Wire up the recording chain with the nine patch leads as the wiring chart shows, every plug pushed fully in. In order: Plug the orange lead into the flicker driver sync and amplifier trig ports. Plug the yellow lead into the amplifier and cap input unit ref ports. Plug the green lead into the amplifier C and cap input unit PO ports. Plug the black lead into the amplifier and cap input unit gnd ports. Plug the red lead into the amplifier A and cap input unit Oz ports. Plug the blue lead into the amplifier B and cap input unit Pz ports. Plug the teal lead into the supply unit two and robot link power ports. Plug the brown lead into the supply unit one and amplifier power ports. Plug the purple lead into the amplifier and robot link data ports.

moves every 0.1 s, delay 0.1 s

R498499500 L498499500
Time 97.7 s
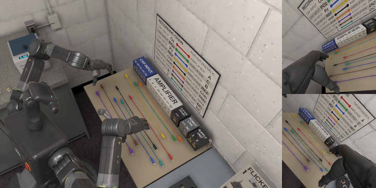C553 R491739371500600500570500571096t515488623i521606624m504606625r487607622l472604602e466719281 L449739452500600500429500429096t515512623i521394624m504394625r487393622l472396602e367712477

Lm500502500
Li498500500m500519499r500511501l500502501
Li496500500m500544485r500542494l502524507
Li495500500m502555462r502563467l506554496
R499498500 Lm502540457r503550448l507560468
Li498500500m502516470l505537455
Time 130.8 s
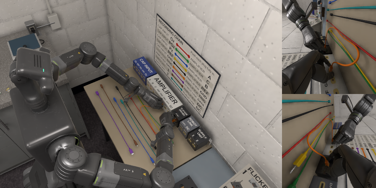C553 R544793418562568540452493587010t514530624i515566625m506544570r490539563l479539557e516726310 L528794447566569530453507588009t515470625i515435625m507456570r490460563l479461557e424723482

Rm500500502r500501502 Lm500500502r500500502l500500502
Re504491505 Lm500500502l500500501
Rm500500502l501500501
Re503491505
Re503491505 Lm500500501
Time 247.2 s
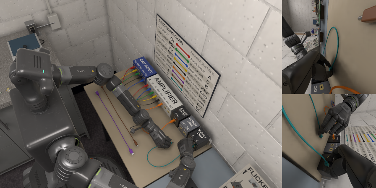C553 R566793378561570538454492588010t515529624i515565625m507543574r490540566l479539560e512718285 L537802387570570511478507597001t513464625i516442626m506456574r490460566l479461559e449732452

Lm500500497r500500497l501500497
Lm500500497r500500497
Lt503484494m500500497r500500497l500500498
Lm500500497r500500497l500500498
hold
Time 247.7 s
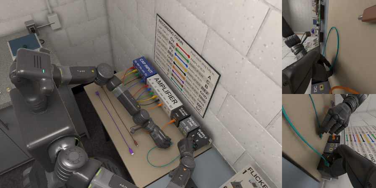C553 R566793378561570538454492588010t515529624i515565625m507543574r490540566l479539560e512718285 L537802387570570511478507597000t513463624i516442625m506456569r490460561l479461555e449732452

Lm500500497r500499497l500499498
L498499501
L498495501m500500497
L499490501m500500497r500499498l500499499
L499487500t503489497i502512496
L499489500t502493498i501508497m500499498r499499499l500499499
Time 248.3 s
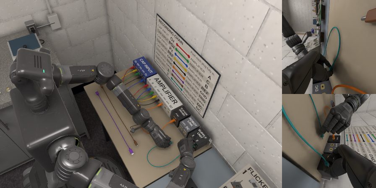C553 R566793378561570538454492588010t515529624i515565625m507543574r490540566l479539560e512718285 L537800387570570511478507597000t513463624i516442625m506456564r490459557l479460552e449731453

Lm500499500r499498499
L499497501i501508498r500499500
Lr500499500
hold
R498498500 L499497500
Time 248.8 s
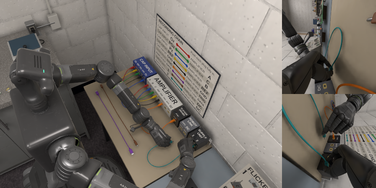C553 R566793378561570538454492588010t515529624i515565625m507543574r490540566l479539560e512718285 L537798387570570511478507597001t514464624i516442626m506455563r490457556l478459551e449729454

R498493498500499500500 L501489501500498500500
R498489495 L505481503500495500500
R496487490499499500500 L513479506500492500500
R494488484499499500500 L521483509500489500500
R493490480499499500500 L526491511500488500500
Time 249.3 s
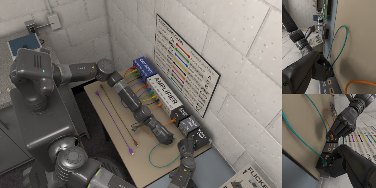C553 R565789375560570538453493588010t515529624i515565625m507543574r490540566l479539560e512715283 L541792389569571517471506595001t514464624i516442626m506455563r490457556l478459551e451726454

R493493480500498500500 L526497511500487500500
R494494486 L519504509500488500500i502509497
R496495491499499500500 L511507506499490500500t501490497i502511496
R497495496499499500500 L505506503500493499500t501488496i502513495e497517488
R498496498 L502502502500496499500t501492498i501508497e496514492
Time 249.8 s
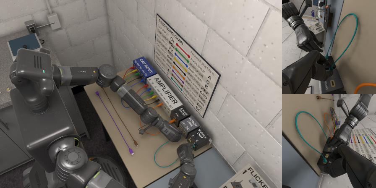C553 R563787367560570539451493587010t515529624i515565625m507543574r490540566l479539560e509712276 L551792393564571528454507588001t514464624i516442626m506455563r490457556l478459551e453728447

L500500500
hold
Li501507498
hold
hold
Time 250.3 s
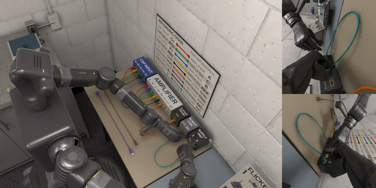C553 R563786367559570539450493587010t515529624i515565625m507543574r490540566l479539560e508711276 L552793394563571531450507587001t513465624i516442625m506455563r490457556l478459551e452732445

L501499502498498499500
L503500504496497499500
L504500504
L504498504
L504498503500500499500e500504496
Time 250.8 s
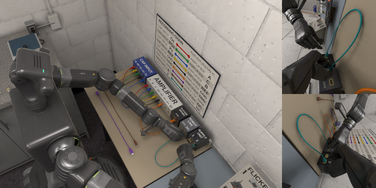C553 R563786367559570539450494587010t515529624i515565625m507543574r490540566l479539560e508711276 L553794395563572530448510585001t513464624i516442626m506455563r490457556l478459551e451734445

L503499503e499506496
L502500503t501490497i501510497e499504497
Lt501489496i502511496e501500498
Lt501487495i502513495
Lt500486495i502515494
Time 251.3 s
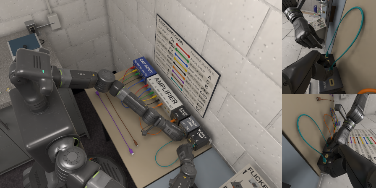C553 R562786367559570539450494587010t515529624i515565625m507543574r490540566l479539560e509711276 L554794395564571530448511585001t514464624i516442625m506455563r490457556l478459551e451735444

Lt501484494i502516494m500500499
L501498503t502475490i504523489
L501498504t503473488i505526487
L501499505t503473488
L502499506
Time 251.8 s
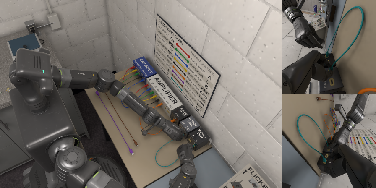C553 R562786367559570539450494587010t515529624i515565625m507543574r490540566l479539560e509711276 L554793395564571530448511585000t514463624i517443625m506455562r490457556l478459551e451735444

L502499506
L503499507
L503500507
hold
hold
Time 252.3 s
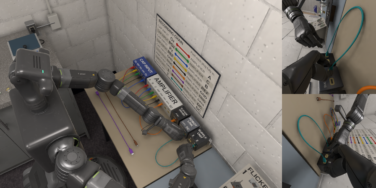C553 R562786367559570539450493587010t515529624i515565625m507543574r490540566l479539560e509711276 L555793396564571529449511585000t514463624i517443625m506455562r490457556l478459551e452734444

L503500507t504469485i505530484
L504500508t505466483i506533481
L505500508t505465482
L505500509
L506500510
L506500511
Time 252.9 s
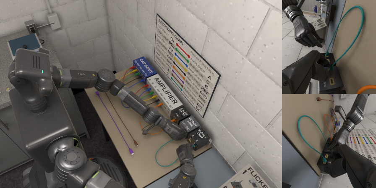C553 R562786366559570539450494587010t515529624i515565625m507543574r490540566l479539560e509711276 L555794396564571529449511585000t514463624i517443625m506455562r490457556l478459551e452734444

L506500511
L504500510
L504500510
hold
hold
L502500505t504473488i505527487
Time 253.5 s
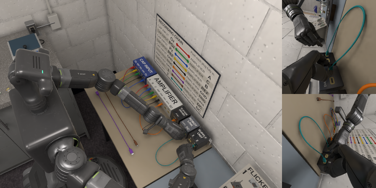C553 R562786366559570539450493587010t515529624i515565625m507543574r490540566l479539560e509711276 L556794396564571529449511585000t513463624i517443625m506455562r490457556l478459551e452733444

L500500500t501491497i501510497
L500500500t500501500i500499500
Li501499500
Lt500501500i500498500
L499499501t500502500i500498500
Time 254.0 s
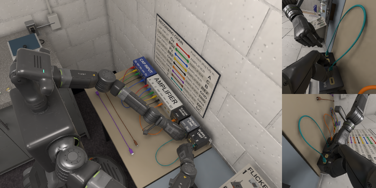C553 R563786367559570539450494587010t515529624i515565625m507543574r490540566l479539560e509711276 L556794396564571530448511585002t513465624i516441625m506455562r490457556l478459551e452734443

Lt501506500i500495500m500500502r500501501l500501501
Lt501506500i499495499r500502504l501502503
Li499497500m500501507r500501503l501502505
Lt501501500m500502508r500501506
Lr500501505e504492499
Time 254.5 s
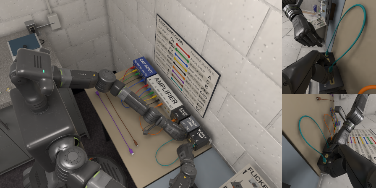C553 R563786367559570539450494587010t515529624i515565625m507543574r490540566l479539560e509711276 L556794396564571530448511585010t514471624i516435625m507455565r490459559l479461554e452734443

Lm500499503r500501505l500500502e508486500
Lm500500502r500500502e509482499
Lm500500502r500500502l500500502e509483498
Le508483497
Lm500500501l500500502e508485497
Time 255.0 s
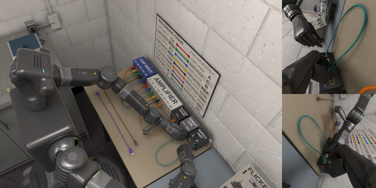C553 R563786367559570539450494587010t515529624i515565625m507543574r490540566l479539560e508711276 L556794396564571530448511585010t515471624i516435626m507457573r490460565l478461558e455728443

L499498501
hold
hold
R497498501500502500500 L495492502500498500500
R494498502500505500500 L491485505500495500500e495499512
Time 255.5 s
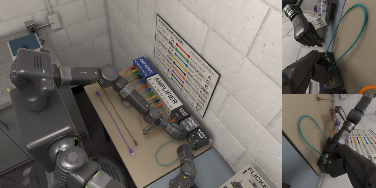C553 R563786367559570539451494587010t515529624i515565625m507543574r490540566l479539560e509711275 L556794396564571530448511585010t515471624i516435625m507457574r490460566l478461560e457725443

R490498504500509500500 L486482509500491500500e491500518
R487499505500511500500 L480485513500489500500e490502519
R484499506500513500500 L476488517500488500500e489502521
R482499507500513500500 L473492520500487500500e487503521
R481499508500513500500 L471496522500487500500
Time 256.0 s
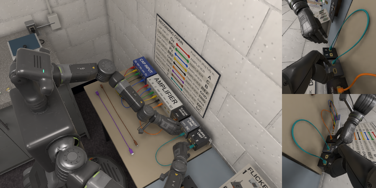C553 R558786368564571530464493593010t515529624i515565625m507543574r490540566l479539560e508710274 L549787401559571539437511577010t515471624i516435625m507457574r490460566l478461560e452724452

R481498508500512499500 L471498521500488500500
R486499505 L480499514500492500500
R493499502500503500500 L491499506
hold
hold
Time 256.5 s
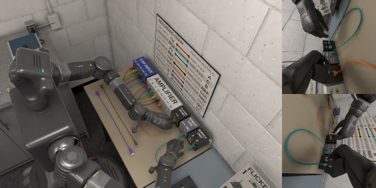C553 R552786370568570519480493598010t515529624i515565625m507543574r490540566l479539560e508710274 L538786410552571547425511565010t515471624i516435625m507457574r490460566l478461560e446727460

hold
hold
Re504493504
Re506489506
Re507486507
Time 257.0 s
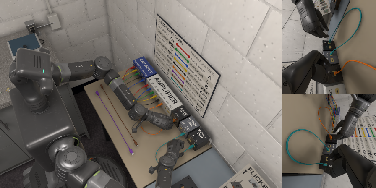C553 R552786370568571519479493598010t515529624i515565625m507543574r490540566l479539560e508710275 L538786410552571547425511565010t515471624i516435625m507457574r490460566l478461560e446727459

Re507486508
Re507486509
Re507486510
hold
hold
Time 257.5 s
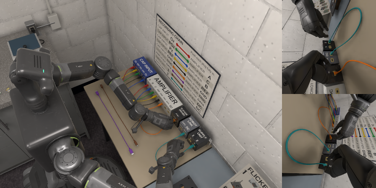C553 R552786370568571519479493598010t515529624i515565625m507543574r490540566l479539560e512703279 L538786410552571547425511565010t515471624i516435625m507457574r490460566l478461560e446727460

hold
R491498504500505500500 L485499510500495500500
R483499507500509500500e505500509 L471499521500490501500e486502516
R476499509500512500500e505505511 L462499529500487501500e481503521
R474499509500513499500e504511510 L460499530501487500500e479503521
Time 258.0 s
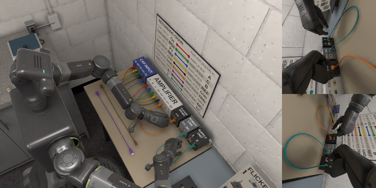C553 R548786372569571514487493599010t515529624i515565625m507543574r490540566l479539560e513701282 L531786415547572552420510559010t515471624i516435625m507457574r490460566l478461560e444728463

R474499509500513499500e504514511 L459499531501487500500
R474500509500513500500e504517513 L459499531500487500500
R474500510500513500500e505518516 L458500532500487501500
R473499510500512500500e506516522 L457499533501487501500
R473499510499512500500 L456499534501487501500
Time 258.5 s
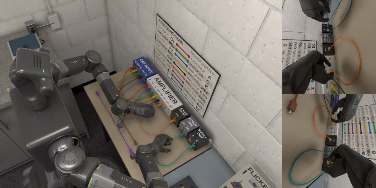C553 R535786376571571498510493599010t515529624i515565625m507543574r490540566l479539560e515708288 L510786431534572561409510540010t515471624i516435625m507457574r490460566l478461560e431730474

R473498510499513500500 L455500534500487501500
R473498511500513499500 L456499534500487500500
R473499510500513499500 L456499534501487500500e468498517
R473499510500513500500 L456499533501487501500e469495516
R473499510500512500500 L457500533501487501500e468495515
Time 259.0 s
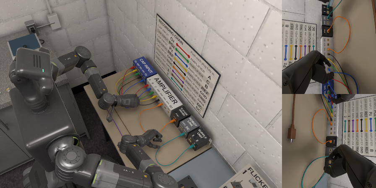C553 R524786379569570484529493595010t515529624i515565625m507543574r490540566l479539560e518717302 L490786446521572566403509521010t515471624i516435625m507457574r490460566l478461560e415731483

R474499509500512500500 L458500532501487501500e466495514
R475499509500513499500 L458500532501487501500e465495512
R476499509500513499500 L459499531500487500500e466493510
R476500509499513500500 L460500530500487500500e467492509
R477499508499513500500e491514536 L463499529501487501500
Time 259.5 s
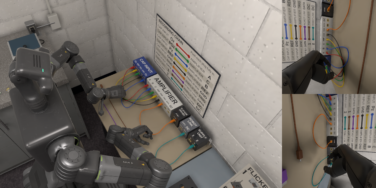C553 R509786384563571468551492585010t515529624i515565625m507543574r490540566l479539560e516728320 L466786464504572570400508497010t515471624i516435625m507457574r490460566l478461560e397728490

R476500509500511501500e493503542 L466499527501488501500
R475502513501507503500e500467564 L472499521500490501500
R486500506500507501500e501431580 L479499515500492500500
R497496499499509498500e497439563 L484499512501493500500
R499497497499510498500e493475532 L485500513501493500500
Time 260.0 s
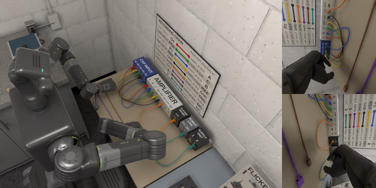C553 R499787388557572460563494578010t515529624i515565625m507543574r490540566l479539560e514720346 L451786475492572569402508481010t515471624i516435625m507457574r490460566l478461560e384723493

R491502501499510500500 L482502514500492501500
R487505503500511500500e487506521 L477504516500489501500
R485510505500512500500e484504527 L475509518500488501500
R487513505500512500500e483505525 L477513518501488500500
R490517504500512500500e485511518 L483517514501488500500
